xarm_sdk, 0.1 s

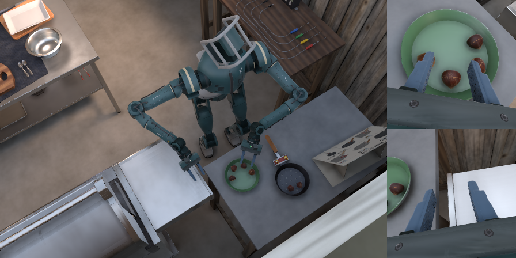R 513 -352 1018, 79 20 -58, 25 -97 -1, 46. L 537 -74 985, 55 -50 -67, -66 -75 1, 49. Base. Camera 1058 -484 2849, -40 10 -91, 37 93 -6
right.set_servo_cartesian([513.0, -352.1, 1017.7, -179.3, -54.5, 13.6])
right.set_gripper_position(357)
left.set_servo_cartesian([537.3, -73.9, 984.8, 179.2, -48.0, -40.9])
left.set_gripper_position(379)
base.move(0.0, 0.0, 0.0)

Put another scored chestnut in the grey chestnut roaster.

right.set_servo_cartesian([513.0, -352.1, 1017.8, -179.3, -54.5, 13.7])
left.set_servo_cartesian([529.6, -80.2, 984.8, 179.5, -48.1, -42.9])
base.move(-0.1, 0.0, 0.0)
